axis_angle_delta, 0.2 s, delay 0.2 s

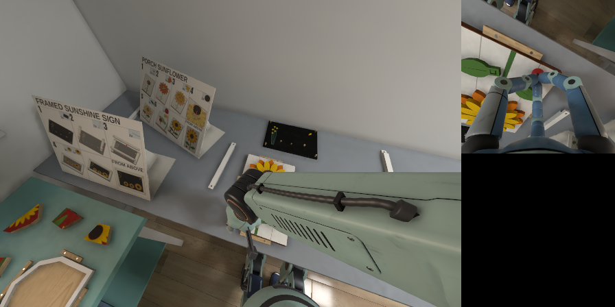R 162 232 45, 0 1 -100, 4 100 1, 3, tips 0 -8 143, 10 4 143, -9 4 143. Base. Camera 57 232 575, 53 18 -83, 32 -95 0

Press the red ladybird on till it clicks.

position: 0.0 -0.1 -0.4; gripper: 0.1; thumb: 0.0 -0.3 0.2; index: -0.3 0.0 0.0; middle: 0.3 0.0 0.0
base: 0.0 0.0 0.0
